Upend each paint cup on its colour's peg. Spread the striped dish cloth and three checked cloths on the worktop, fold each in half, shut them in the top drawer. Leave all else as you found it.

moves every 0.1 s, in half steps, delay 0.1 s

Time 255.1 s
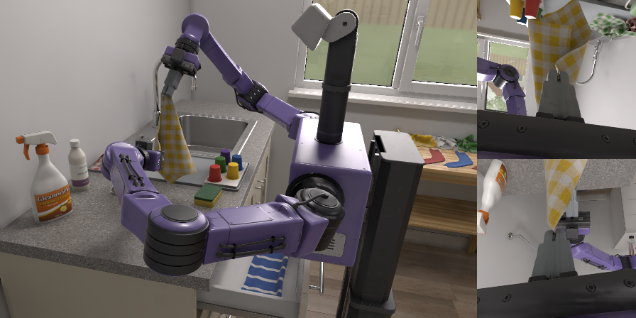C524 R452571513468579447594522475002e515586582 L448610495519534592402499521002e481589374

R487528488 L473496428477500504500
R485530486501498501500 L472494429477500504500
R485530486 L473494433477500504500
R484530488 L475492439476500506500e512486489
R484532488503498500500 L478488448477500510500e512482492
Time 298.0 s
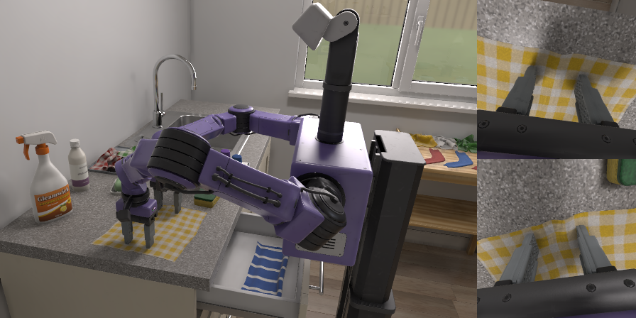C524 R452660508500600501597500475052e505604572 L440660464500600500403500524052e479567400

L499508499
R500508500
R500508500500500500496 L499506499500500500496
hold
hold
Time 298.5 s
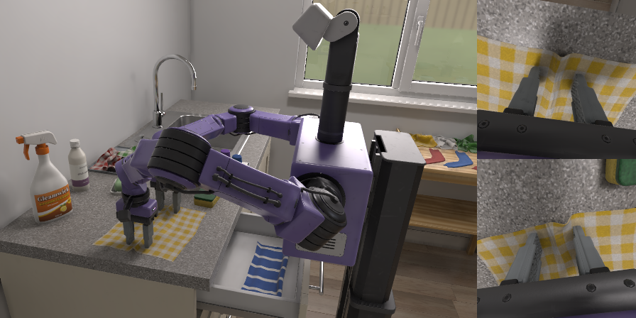C524 R452660508500600501597500475043e505604572 L440661464500600500403500524043e479567400

R499510501 L497508500
R497510500500500500495 L497508500500500500495
R497508500
L497506500
hold
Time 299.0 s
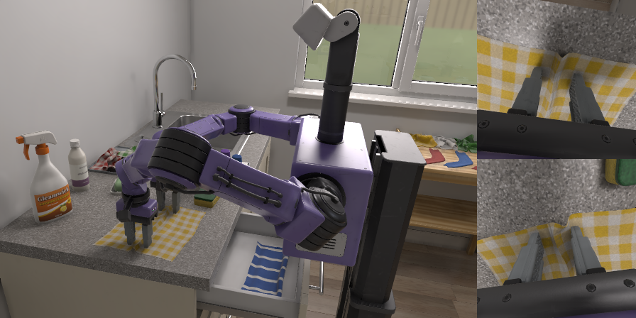C524 R452660508500600501597500475038e505605572 L440661464500600500403500524038e479567400

R499510501500500500495 L497508500500500500495
hold
hold
L497506500
R499508501500500500496 L497506500500500500496
L497508500
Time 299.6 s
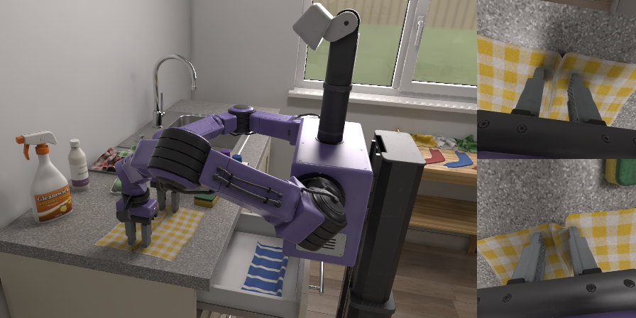C524 R452660508500600501597500475033e505605572 L440661464500600500403500524033e479567400

R497510500
hold
R497510500500500500495 L497506500500500500495
hold
L497508500
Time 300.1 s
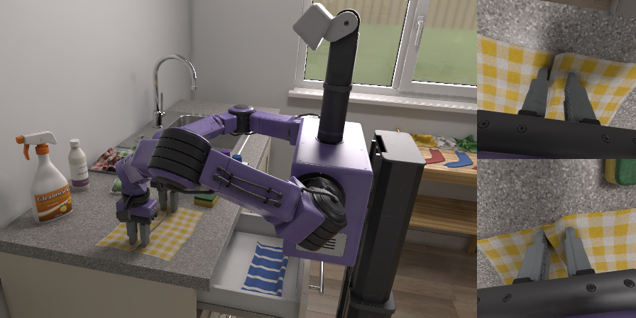C524 R452660507500600501597500475025e505605572 L440661464500600500403500524025e479567400

hold
R497510503500500500495 L497508500500500500495
hold
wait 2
R499510501500500500496 L497508500500500500496
hold
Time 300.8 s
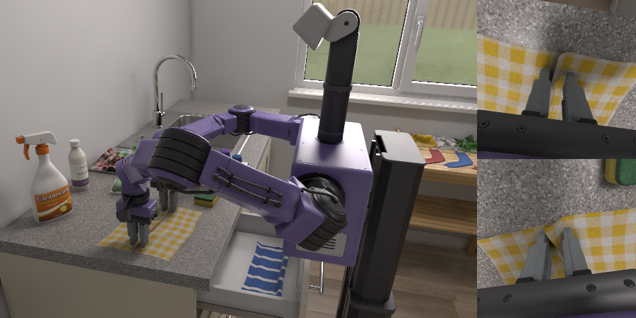C524 R452660508500600500597500475020e505605572 L440661464500600500403500524020e479567400

hold
L497506500
R497510500500500500495 L497506500500500500494
L497508500
hold
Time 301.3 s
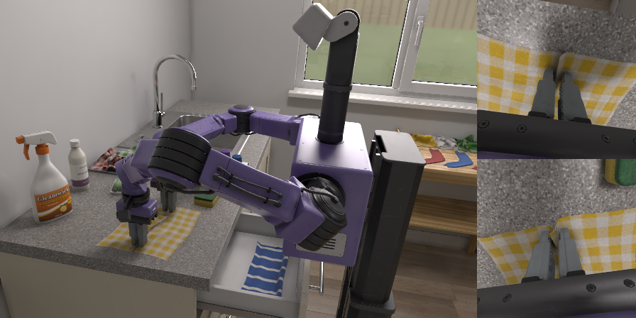C524 R452660507499600501597501475012e505605572 L440661464500600500403500524012e479567400

hold
R496510501499500499494 L497508500500500500494
R497510503499500499494 L497508500500500500494
R497510503500500500495
hold
hold
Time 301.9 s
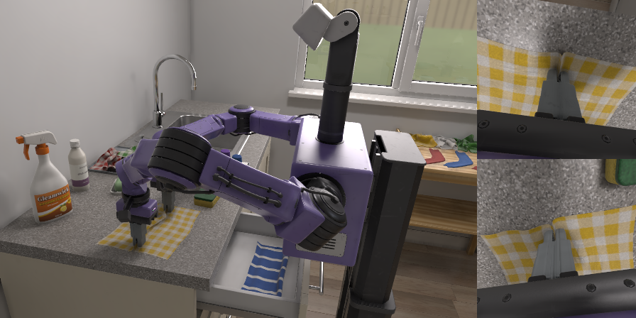C524 R452660508500600500597500475002e505605572 L440661464499600500403499525003e479567400

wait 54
L497502500
hold
hold
R499512501
hold
hold
hold
hold
L499502501500500500512
hold
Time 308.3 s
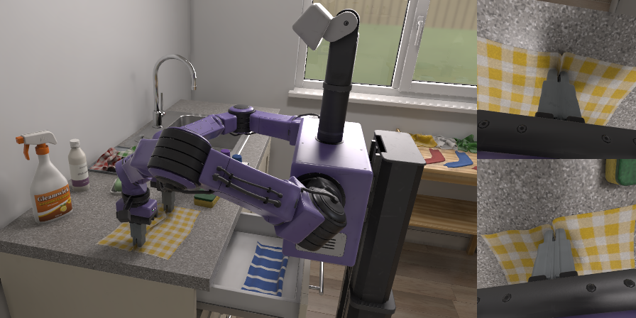C524 R452660507499600500597501475002e505605572 L440660464499600500403500525002e479567400

hold
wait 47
L497502500500500500493
L497502500500500500493
L497502500500500500495
hold
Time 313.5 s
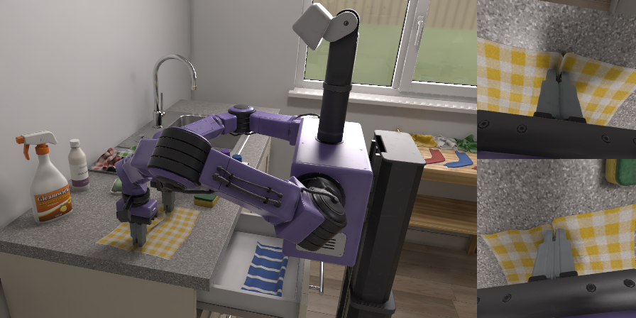C524 R452660507499600500597501475002e505605572 L440660464499600500403499525005e479567400

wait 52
L496502501
L496504501499500499500
hold
hold
hold
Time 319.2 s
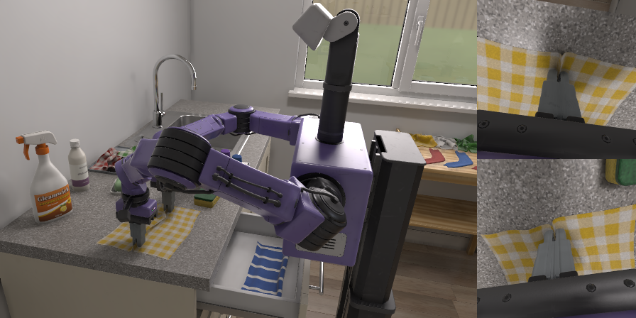C524 R452660507499600501597501475002e505605572 L440660464500600500403500525002e479567401

R499502501 L497498500
R496492501 L497490500
R496478501499500499500 L499476501501500499500
R496464501 L500462500
R500452500 L503452500
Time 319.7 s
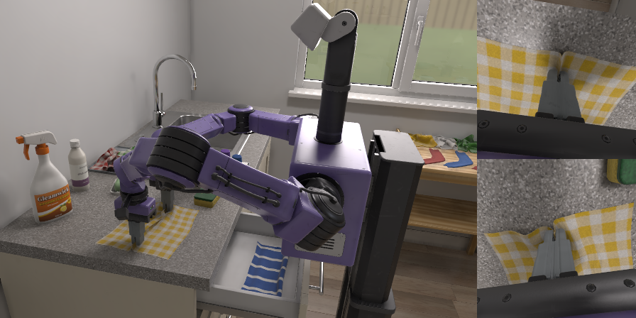C524 R451659508500600500597500475002e505604572 L439659464500600500403500525002e479567400

R500448500 L501448499
R499446501500498500500 L500448500
R496448501 L497448500501498501500
R490446501501498507500 L494446500502498509500
R486444502503498516500 L490444501503498516500e522474480
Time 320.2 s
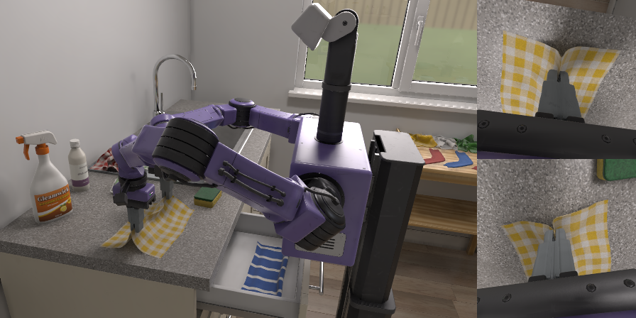C524 R451648508500600500597500476002e505598572 L439648464500600501403500524002e482562399

R477440501507498526500 L484442500504498526500
R473438503508498533500 L479438503508498533500
R467436502509498537500 L473436503509498537500
R466436504509498540500 L473436503509498540500
R466440504509498540500 L472438501509498540500
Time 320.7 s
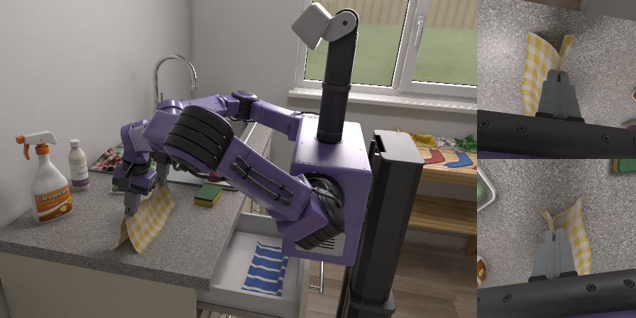C524 R446636508480598505595520478002e506592573 L435635464480598505405479522002e488556394

R470444502509498540500 L474442501508498539500
R473452503508498536500 L477452501508498536500e531478483
R477460501507498529500 L480462502507498529500
R486476502504498520500 L487476501504498520500
hold
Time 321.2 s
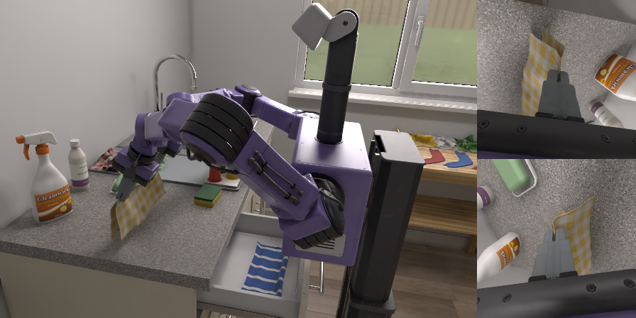C524 R440625509456589509587545481002e508587574 L430625464456589510413455519002e495550391

hold
hold
R500500500
hold
hold
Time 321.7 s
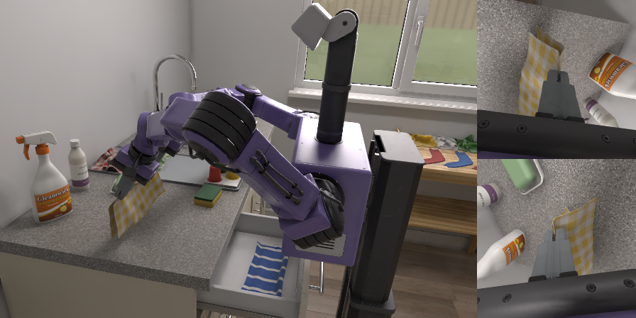C524 R439624509453588510586548482002e509587574 L430624464453588510414452518002e496549390

hold
L503498500
hold
hold
hold
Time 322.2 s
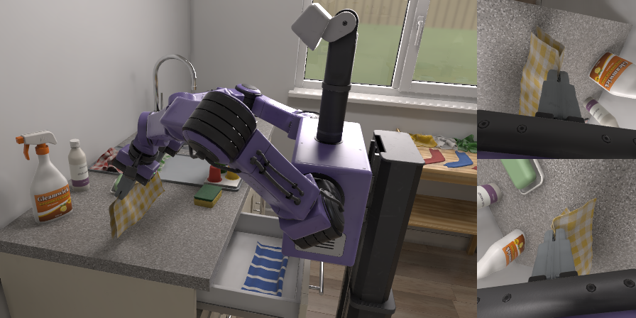C524 R439624509453588510586548482002e509587574 L430624464453588510414452518002e497549390

hold
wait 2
R492502499502500509500 L492502499502500509500
R482504500503500519500 L482506500503500519500
R469508501507500532500 L467510499505500530500
R460510500508500539500 L459512499508500539500
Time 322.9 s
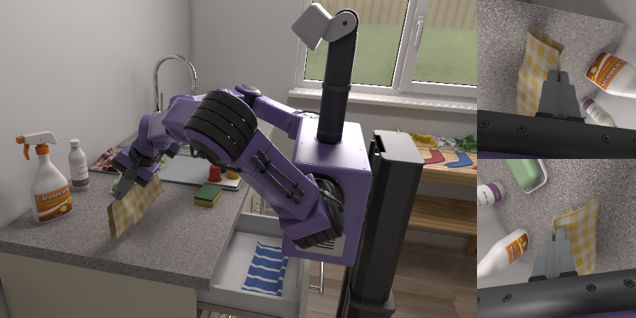C524 R438625509449585511583553482002e509587574 L428624464448585511417447518002e497549390

R455512500509500543500 L455514500507502542500e499496511
R455512500509500543500 L455512500509502540500
R460510498508500539500 L460510500509502537500
R469506498508500533500 L469508501508502533500
R480504499506500522500 L480504502504500523500
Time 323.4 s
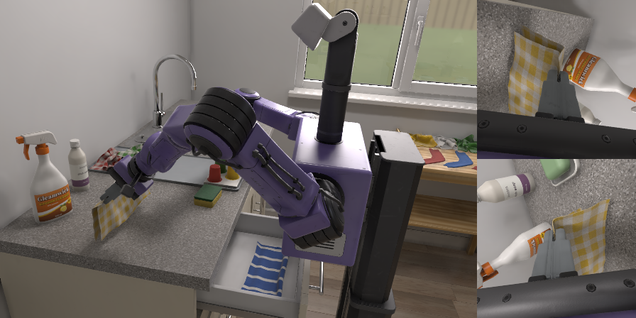C524 R429627509427566516565575486002e508591575 L419627464427567516435426514002e497548393

R492502499502500511500
R497500500
L500500500
hold
hold
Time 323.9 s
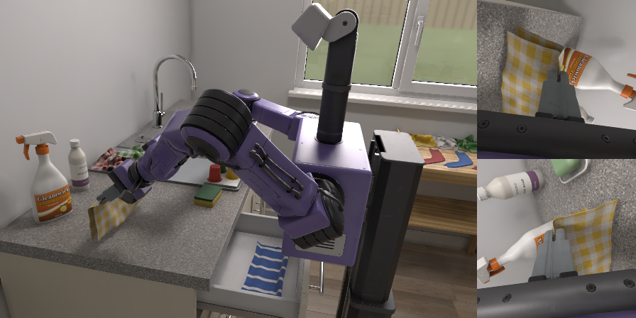C524 R427627509422561517559579487002e508592575 L417627464423561517440421513002e495549393

hold
hold
hold
hold
hold
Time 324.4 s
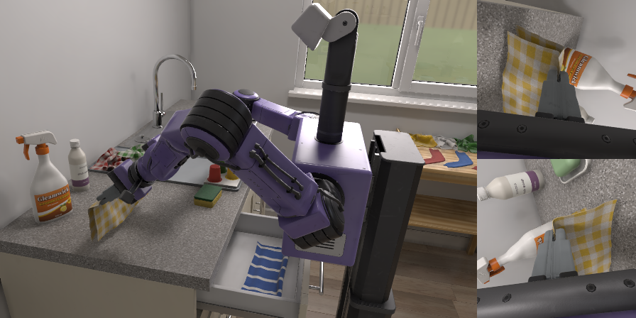C524 R427627509422561517559579487002e508592575 L417627464423561517440421513002e495549393

hold
hold
hold
hold
R500512500501500504500 L500512500501502504500
R500524500502500506500 L501524499502502506500
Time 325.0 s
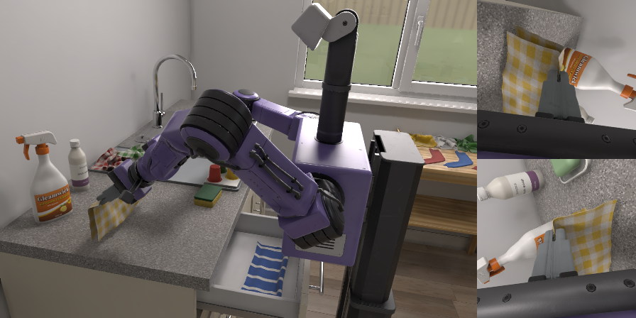C524 R427627509422561517559579487002e508592575 L417627464422561517440421513002e495549393

R503538500502500509500 L503538500502500509500
R504540499502500509500 L504540499502500509500
R510536499 L510536499
R516526497 L516528497501500504500
R524518494 L523518496
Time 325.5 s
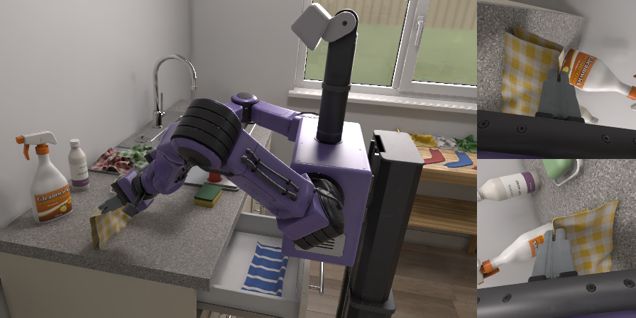C524 R428634509420557518555582488002e508595575 L418634464420557518445418512002e491553393

R529516493 L530516492
R534514494 L533514492
R534512494 L536514492
R536512492 L536512492
R534512494 L536512492
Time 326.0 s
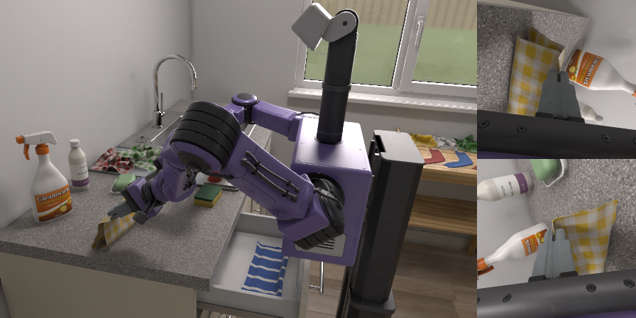C524 R434638508419556518555583488002e508595575 L424638463419556518445417512002e491554392

R536514492499500499500 L536514492499500499500
R534514494 L534514494499500496500
R534516494499500496500 L534514494
R534516494500500494500 L534514494499500496500
R534516494499500493500 L533516492498500494500
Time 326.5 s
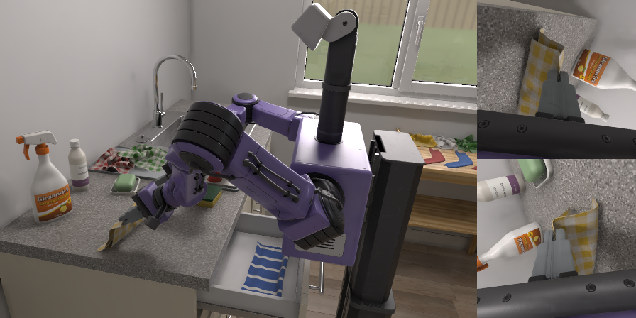C524 R441641506420558517556582488002e508595576 L432641461420558518444418512002e492553391

R533516492499500493500 L533516492499500493500
R532516493499500493500 L532516493499500493500
R532516493499500493500 L533516495499500493500
R532516493498500491500 L532518493498500491500
R532516493498500491500 L532518493498500491500
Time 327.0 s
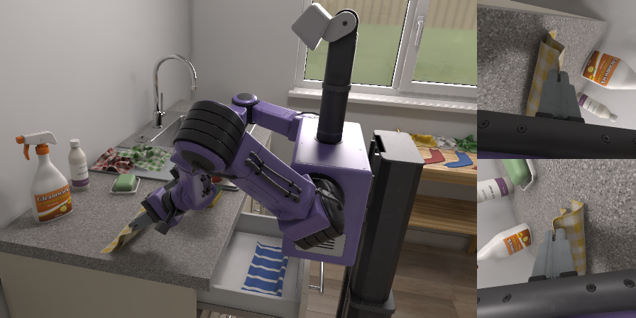C524 R448644505423562517560579487002e508596576 L438644460423561517440421513002e493553390

R532518493496500490500 L532518493498500489500
R532518493498500489500 L530518495498500489500e500502494
R530518495498500489500 L530518495498500489500
R530518495498500489500 L530518495498500489500
R529518493498500489500 L529518493498500489500
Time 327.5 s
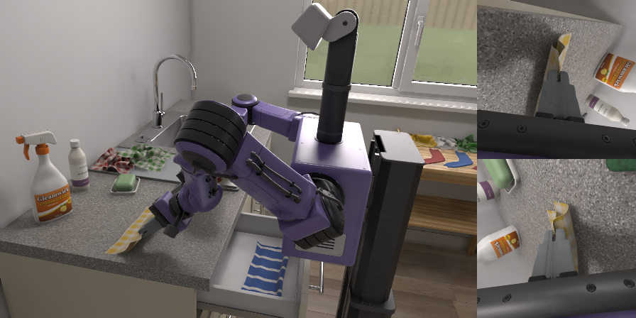C524 R454647503428567516566574486002e508596576 L445648458428567516434426514002e493552390

R529518493498500489500 L529518493498500489500
R529518493498500489500 L529518493497500487500
R527516495497500487500 L527516495497500487500
R527516495497500484500 L527516495497500487500
R527516495497500484500 L529516496498500486500
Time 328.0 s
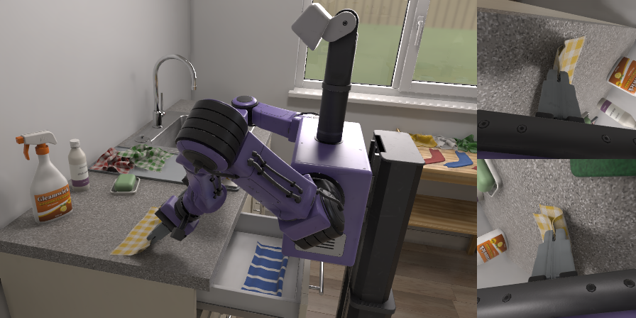C524 R460651502434574514572568485002e508598576 L450651457434574515428432516002e494552390

R527516495497500484500 L527516495497500484500
R527516495498500486500 L527514495497500484500
R524514494498500486500 L524514494497500484500
R524514494498500486500 L524514494498500486500
R523512496497500484500 L523514496498500486500
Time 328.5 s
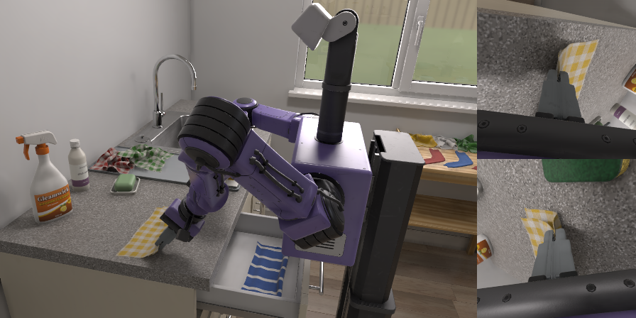C524 R466654501442581513579559483002e508600576 L456654456442580513421441517002e495551390

R523512496497500484500 L523512496497500484500
R520512496497500484500 L521512497497500484500
R520512496497500484500 L519510497497500484500
R517510495497500487500 L519510497497500487500
R516508497498500489500 L516508497498500489500
